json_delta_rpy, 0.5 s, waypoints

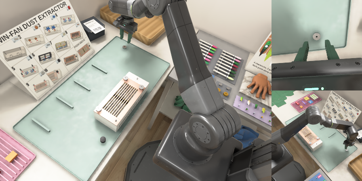R 624 -369 76, 0 0 -100, 100 -5 0, 41. Base. Camera 205 380 790, 21 -54 -82, -85 -51 12

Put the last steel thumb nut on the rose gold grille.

{"arm": {"position": {"x": 0.3, "y": 0.8, "z": -55.2}}, "base": {"forward": 0.2, "left": 0.0, "turn_left": 0.0}}
